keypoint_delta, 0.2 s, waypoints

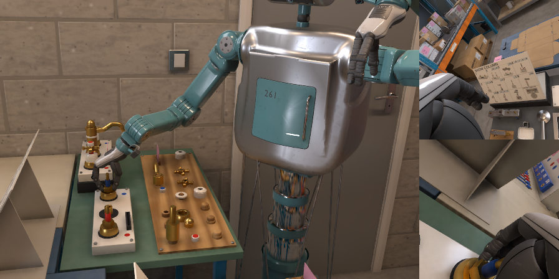R -311 633 1288, 1 100 0, -100 1 1, 22, tips 15 26 124, 21 64 125, 4 64 125. L 316 165 876, 0 100 0, 61 0 79, 96, tips 15 12 123, 21 -106 124, 4 -106 125. Base. Camera 696, 1 34 94, 100 -3 0

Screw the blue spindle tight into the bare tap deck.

R500500500486500496514500504t503526491i499482494m500492496 L501500500499501500499500500 B500500500
